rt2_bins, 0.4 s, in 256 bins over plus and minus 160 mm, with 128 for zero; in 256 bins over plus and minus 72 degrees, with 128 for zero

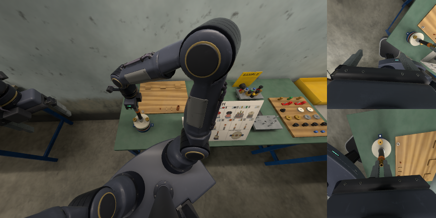R 377 -73 253, 0 0 -100, 85 -52 0, 11. L 384 226 409, 0 0 -100, 0 -100 0, 110. Base. Head -32 59. Camera 30 -35 765, 44 -27 -86, -52 -85 0

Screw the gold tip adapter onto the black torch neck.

0 128 128 128 128 128 42 255 128 128 128 128 128 128 0 128 128 128 128 128
